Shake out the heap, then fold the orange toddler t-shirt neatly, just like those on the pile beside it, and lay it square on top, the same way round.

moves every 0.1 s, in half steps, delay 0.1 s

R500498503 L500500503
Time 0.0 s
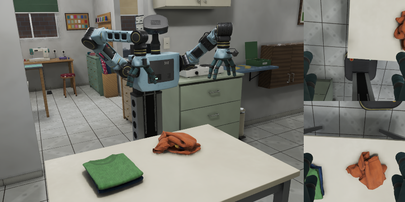C516 R488564555500600500588500547112t519434631i519566631m481566631r481434631e423510596 L590559559500600500412500452112t519566631i519434631m481434631r481566631e590521635

B503497499
B510489497
L499500502 B520479495
B530469493
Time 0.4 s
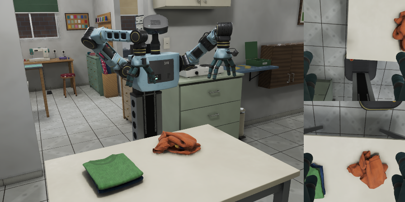C516 R486564552500600499588500547112t519434631i519566631m481566631r481434631e421510591 L588559555500600500412500453112t519566631i519434631m481434631r481566631e588521628

L494502491 B538461491
B542455489
B544453488
B542454489
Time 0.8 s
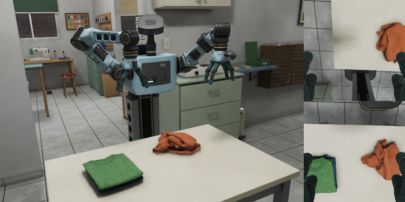C516 R475565527500600500590500544112t519434631i519566631m481566631r481434631e411510571 L576560528500600501410500456112t519566631i519434631m481434631r481566631e579521603

B539459490
B532466492
B524475494
B514486496
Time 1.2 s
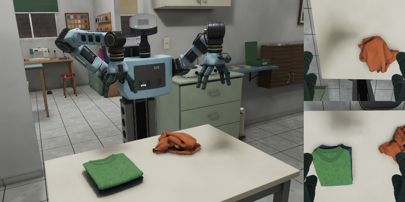C516 R464565508500600500591499542112t519434631i519566631m481566631r481434631e402510554 L566560506500600501409501458112t519566631i519434631m481434631r481566631e571521583

hold
hold
hold
hold
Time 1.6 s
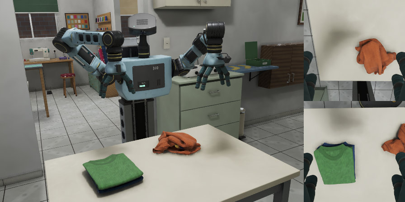C516 R464564509500600500591500542112t519434631i519566631m481566631r481434631e401510553 L566559507500600500409500458112t519566631i519434631m481434631r481566631e571521581

hold
hold
hold
hold
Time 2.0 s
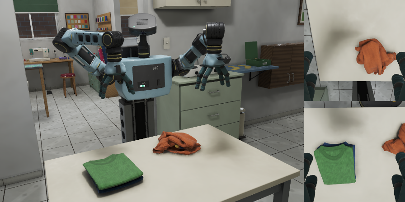C516 R464565507500600500591500542112t519434631i519566631m481566631r481434631e401510553 L565560505500600500409500458112t519566631i519434631m481434631r481566631e570521580

hold
R499500502
R490500498500504497500
R475502494499506494500
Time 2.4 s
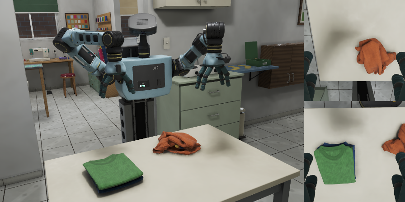C516 R463565508500600500591500541112t519434631i519566631m481566631r481434631e401510553 L565559506500600500409500458112t519566631i519434631m481434631r481566631e570521580

R460504494498512489500e461524517
R446510494499514484500e448534522
R439518494499516480500e438548525
R437528495503516475500e430566524
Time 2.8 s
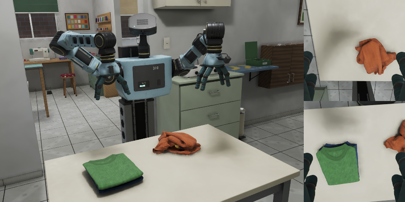C516 R456566506508600499593493535112t519434631i519566631m481566631r481434631e393515556 L565559506500600500409500458112t519566631i519434631m481434631r481566631e570521580

R447542499505514472500
R465556505507512466500
R490568508509510462500e440620499
R524576512513510460500e454634482
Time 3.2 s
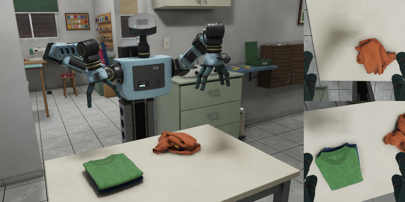C516 R449574506526596501593474527112t519434631i519566631m481566631r481434631e381531559 L565559506500600500409500458112t519566631i519434631m481434631r481566631e570521580

R559578517515506461500e477638460
R599574525516500463500e496638439
R633566539515490469500e526634418
R663552557513480475500e555622397
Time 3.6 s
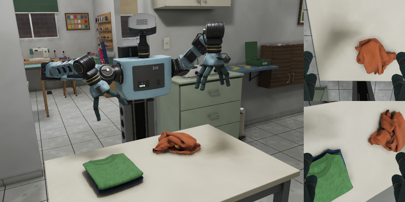C516 R462586509546588508586453523112t519434631i519566631m481566631r481434631e379552552 L565559506500600500409500458112t519566631i519434631m481434631r481566631e570521580

R679540576507470483500e578588388
R682528595500462493500e598548383
R672522610492456501500e620508384
R650522621484454513500e626476393
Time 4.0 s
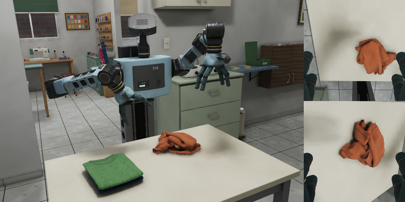C516 R490592521549585520577447536112t519434631i519566631m481566631r481434631e393564534 L565559505500600500409500458112t519566631i519434631m481434631r481566631e570521580

R619530619475456519500e630448408
R589538611467458526500e631424428
R558546592462464530500e617408447
R530552569458470532500e611400467
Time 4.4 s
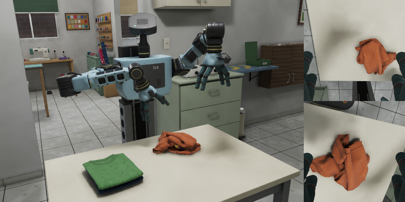C516 R507598539533593516571464561112t519434631i519566631m481566631r481434631e413554521 L565559506500600500409500458112t519566631i519434631m481434631r481566631e570521581

R508552545458476532500e598400485
R491550523459482530500e583404499
R481542506462486527500e569412509
R477534494467490523500e556424514
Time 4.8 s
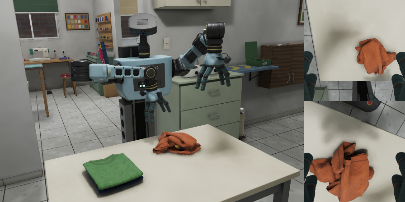C516 R507606544516599497567491574112t519434631i519566631m481566631r481434631e427539519 L565559506500600500409500458112t519566631i519434631m481434631r481566631e570521580

R478524490473494518500e539440515
R482516490481496513500e530460513
R490510493e519476508
R495504497e509490504
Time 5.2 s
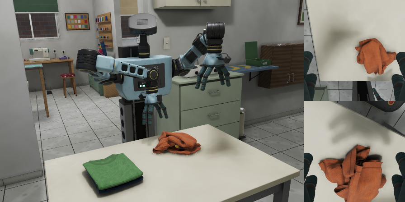C516 R504609542508599485565506576112t519434631i519566631m481566631r481434631e433531521 L565559506500600500409500458112t519566631i519434631m481434631r481566631e570521580

R497500500497500500500
hold
hold
hold
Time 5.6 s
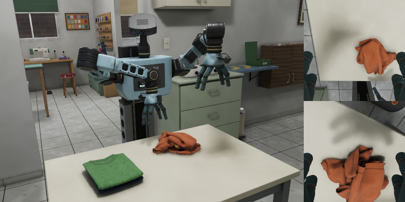C516 R503609542508598484565507576112t519434631i519566631m481566631r481434631e433530521 L565559506500600500409500458112t519566631i519434631m481434631r481566631e570521580

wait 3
R500498503
hold
hold
R503502507502500501500t500512500i500488500m500488500r500512500
R506506509503500502500
R511512512507500505500t500511500i500489500m500489500r500511500
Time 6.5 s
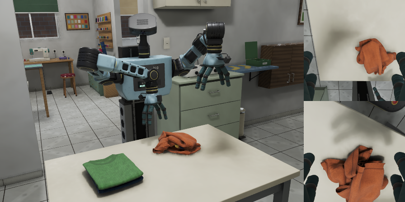C516 R504610542507599485565507576098t519443632i519558632m481558632r481442632e434530521 L565559506500600500409500458112t519566631i519434631m481434631r481566631e570521580

R515516513509500504500t500510499i500490499m500490499r500510499
R517518514511500505500t500511500i500490500m500490500r500510500
R515520513511500505500t500511500i500489500m500489500r500511500
R514522512511500505500t500512500i500489500m500489500r500511500
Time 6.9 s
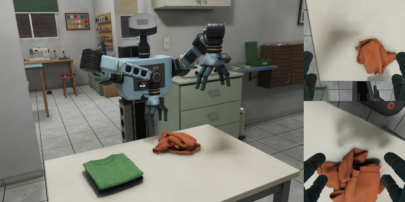C516 R506612544504599490565505576074t519456631i519546631m481546631r481454631e438532520 L565559506500600500409500458112t519566631i519434631m481434631r481566631e570521580

R512524511509500504500t500511500i500489500m500489500r500511500
R510524510509500504500t500512500i500489500m500489500r500511500
R509526508509500504500t500505500i500489500m500489500r500511500
R508526506t500505500i500495500m500495500r500505500
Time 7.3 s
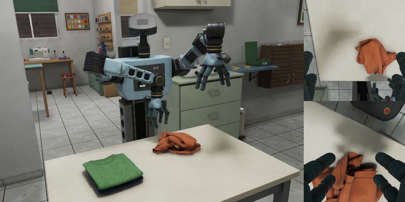C516 R508616545502600496565502576049t519469631i519534632m481534632r481466632e441535519 L565559506500600500409500458112t519566631i519434631m481434631r481566631e570521580

R508528506506500502500t500503500i500495500m500495500r500505500
R507528505t500505499i500494499m500494499r500506499
R507530505t500513497i500481495m500481495r500519495
R504532505502500501500t500504499i500494499m500494499r500506499
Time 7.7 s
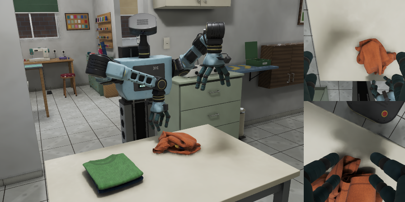C516 R509621546501600499565501576035t519475630i519525631m481525631r481475631e444538518 L565559506500600500409500458112t519566631i519434631m481434631r481566631e570521580

R503532502502500501500t500497501i500503501m500503501r500497501
R503528502i500508502m500508502r500492502
R502522501502500501500
R502514501
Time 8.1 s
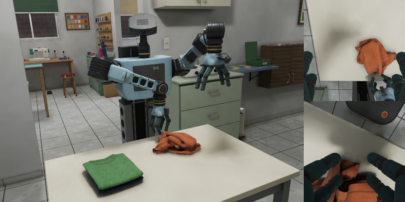C516 R510626546500600500565500576038t519472631i519527631m481527631r481473631e446540518 L565559506500600500409500458112t519566631i519434631m481434631r481566631e570521580

hold
hold
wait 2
R501502506500502500500
R504506508500506500500
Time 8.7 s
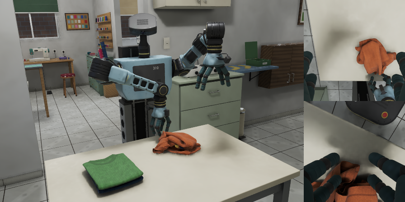C516 R510627546500600500565500576039t519472631i519528631m481528631r481472631e446541518 L565559506500600500409500458112t519566631i519434631m481434631r481566631e570521581

R508512510500510500500
R508520510500512500500
R507526507500510500500
R504532505
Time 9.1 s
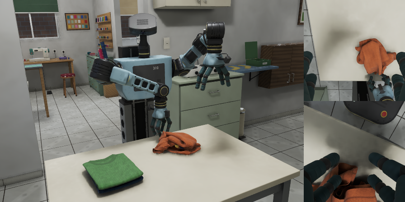C516 R511629547499600500568501573039t519472631i519528631m481528631r481472631e449542518 L565559506500600500409500458112t519566631i519434631m481434631r481566631e570521580

R500530503
R497526500
R497516500
hold
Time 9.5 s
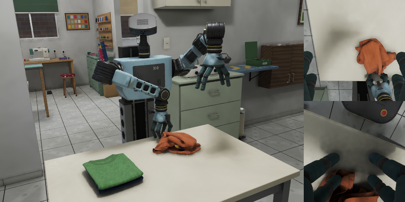C516 R511634547499600500570500572039t519472631i519528631m481528631r481472631e450545517 L565559506500600500409500458112t519566631i519434631m481434631r481566631e570521580

hold
R499502502
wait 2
R499504502r500499500
R499506502
R499508502
hold
Rr500499501
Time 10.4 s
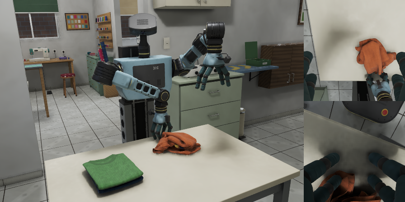C516 R511635547499600499570501572039t519472631i519528631m481528631r481472630e451545517 L565559506500600500409500458112t519566631i519434631m481434631r481566631e570521580

hold
L499500502
Rm500501500
Rt500505500i500495500m500495500r500503501
hold
Rt500505500r500504501
Rt500506500i500495500m500495500
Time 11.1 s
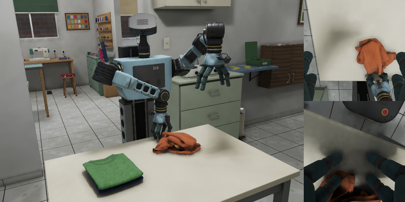C516 R511635547499600499570501572031t519477631i519524631m481524631r481473631e451545517 L565559506500600500409500458112t519566631i519434631m481434631r481566631e570521580

Rt500505500i500495500m500495500
R500506503t500506500i500495500m500495500r500499500
Rt500506500i500495500m500495500
Rt500506500i500495500m500495500
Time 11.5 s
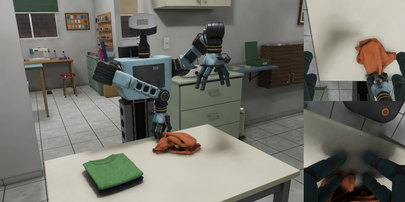C516 R511635547499600499570501572020t519484631i519520631m481519631r481473630e451545517 L565559506500600500409500458112t519566631i519434631m481434631r481566631e570521580

Rt500506500i500495500m500495500r500499501
Rt500506500i500495500m500495500
Rt500506500i500495500m500495500
Rt500506500i500495500m500495500
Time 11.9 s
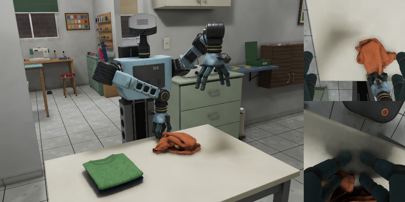C516 R511635547499600499570501572008t519490631i519514631m481513631r481472630e451545517 L565559506500600500409500458112t519566631i519434631m481434631r481566631e570521580

Rt500506500i500495500m500495500
Rt500506500i500495500m500495500
Rt500506500i500495500m500495500
Ri500495500m500495500
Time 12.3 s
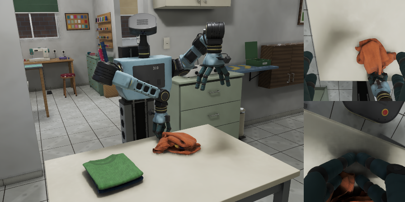C516 R511635547499600499569501572000t519496632i519510631m481508631r481473631e451545517 L565559506500600500409500458112t519566631i519434631m481434631r481566631e570521580

Ri500494499m500495500
R500508503501502498500i500493499m500495500r500498500
Ri500492499m500495500
hold
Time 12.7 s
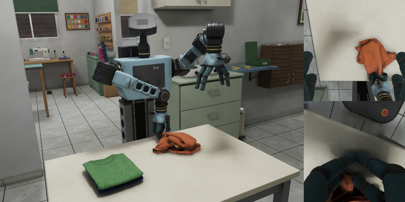C516 R511634547499600500570501572000t519496633i519508633m481502631r481472631e450545517 L565559506500600500409500458112t519566631i519434631m481434631r481566631e570521580

Rt500504498m500499499r500501500
Rt500514493i500481490m500486492r500517496
Rt500524485i500468478m500473480r500533487
Rt500530479i500460467m500467471r500540479
Rm500470473
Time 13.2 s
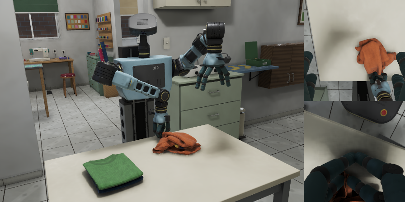C516 R511635548499600501570500571000t519497632i519507632m481495628r481480629e450545517 L565559506500600500409500458112t519566631i519434631m481434631r481566631e570521580

Ri500460468r500535481
hold
R498506499
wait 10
R500506497
hold
hold
R500494497498498499500 L503500507499506502500
R500480497498496499500 L507500515497512505500
R500460497498494499500 L511498527493522510500
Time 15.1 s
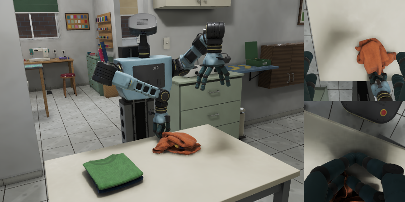C516 R511634547500600501570500572000t519497631i519507632m481495628r481480629e450545517 L565560506500600500409500459112t519566631i519434631m481434631r481566631e572521581

R500440497498492499500e484466506 L513496538491528513500
R501430496497488500500 L514494544490534515500
R500424493496484499500 L514496544487536515500
R502424487493478500500 L512498542487536515500
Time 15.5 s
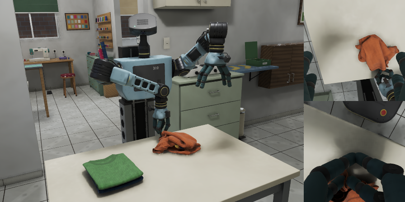C516 R512625546500600499566500575000t519497631i519507632m481495628r481480629e447539518 L568559511493600496404492474112t519566631i519434631m481434631r481566631e582518589

R501424481491472499500 L511498540484536516500
R500426478488468499500 L511498540484536516500
R503424475487468498500 L510498541484536516500
R502424472487466498500 L510498541485534514500
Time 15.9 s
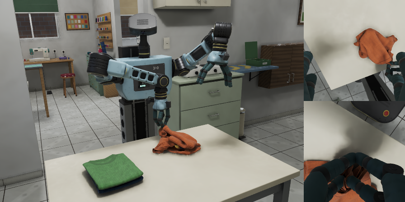C516 R512613543502600495554504584000t519497631i519507632m481495628r481480629e443534520 L569559517483598490402482494112t519566631i519434631m481434631r481566631e591519598

R501424467487468498500 L509498540485534514500
R502424462487466498500 L508498537485534514500
R503426458488468496500 L506498533485534514500
R502434462490472498500 L504500529486530512500
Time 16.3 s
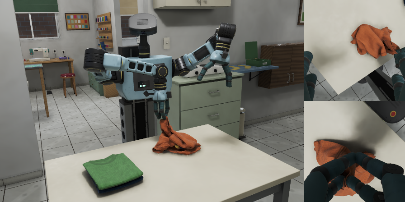C516 R512601537504599488538509592000t519497631i519507632m481495628r481480629e438530521 L571559523473595486404475515112t519566631i519434631m481434631r481566631e599523605

R502448470491478499500 L503500524489524509500
R501468481 L500500517493514507500e511506515
R500484490
L499498504499502502500
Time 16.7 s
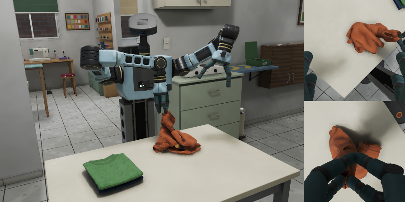C516 R513594533507599485528513595000t519497631i519507632m481495628r481480629e436529522 L571559526466593484408472528112t519566631i519434631m481434631r481566631e602525609

hold
hold
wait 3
L495498504
hold
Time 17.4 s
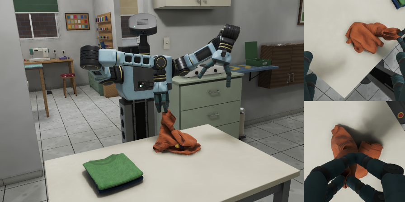C516 R513593532507599484527513595000t519497631i519507632m481495628r481480629e436528522 L571559526466593484409471529112t519566631i519434631m481434631r481566631e601524609

hold
hold
R499498502
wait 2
R498488499498496499500 L499500504503494502500
R498478496496494499500 L503500507505488506500
